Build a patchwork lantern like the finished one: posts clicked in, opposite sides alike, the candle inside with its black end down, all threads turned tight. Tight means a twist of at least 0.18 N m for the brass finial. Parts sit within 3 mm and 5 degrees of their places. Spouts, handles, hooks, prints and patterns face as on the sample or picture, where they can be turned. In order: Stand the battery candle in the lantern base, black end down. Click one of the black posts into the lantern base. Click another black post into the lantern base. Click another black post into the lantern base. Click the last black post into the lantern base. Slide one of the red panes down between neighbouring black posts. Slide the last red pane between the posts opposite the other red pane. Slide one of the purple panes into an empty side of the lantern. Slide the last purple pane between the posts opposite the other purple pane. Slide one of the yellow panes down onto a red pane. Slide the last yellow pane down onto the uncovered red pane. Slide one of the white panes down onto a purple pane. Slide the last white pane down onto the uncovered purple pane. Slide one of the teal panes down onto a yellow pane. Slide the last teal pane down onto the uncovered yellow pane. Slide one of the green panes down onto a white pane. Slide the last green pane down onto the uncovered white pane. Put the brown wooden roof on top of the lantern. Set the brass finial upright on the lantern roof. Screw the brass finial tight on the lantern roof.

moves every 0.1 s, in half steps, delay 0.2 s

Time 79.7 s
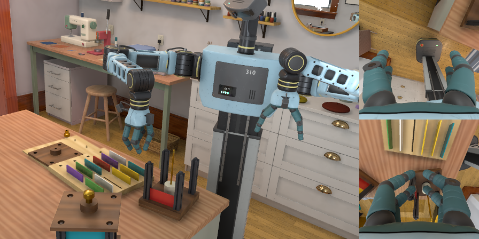C521 R471635534500600499556501583013t519485631i519515631m481515631r481485631e444580606 L584608527500600500404500529112t519566631i519434631m481434631r481566631e657574536

R417550582502510501500
R418552580502510501500
R419552578502510501500
R423556576502510501500
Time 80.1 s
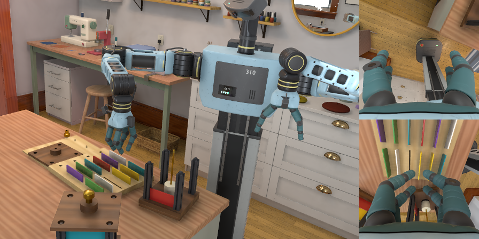C521 R455644548500600499561501579013t519485631i519515631m481515631r481485631e440584624 L584608527500600500404500529112t519566631i519434631m481434631r481566631e657574536

R428558572500510500500
R443556557500510500500
R461546540
R481530521501504503500
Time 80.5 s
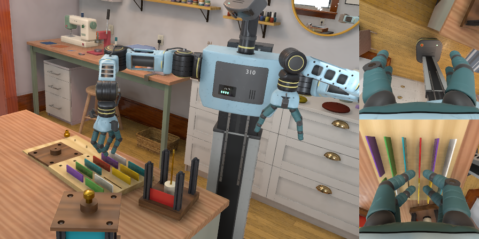C521 R443653560501600499566500575013t519485631i519515631m481515631r481485631e440586635 L584608527500600500404500529112t519566631i519434631m481434631r481566631e657574536

hold
R501504503
R502500501500500500500
hold
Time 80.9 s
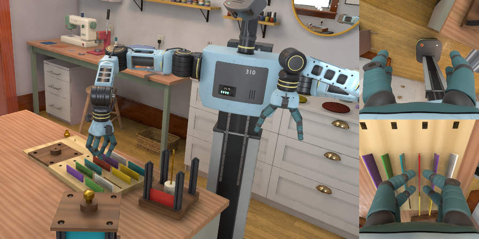C521 R439659564500600500568500574013t519485631i519515631m481515631r481485631e441586639 L584608527500600500404500529112t519566631i519434631m481434631r481566631e657574536

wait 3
R503498502
R504498500
R504498500
hold
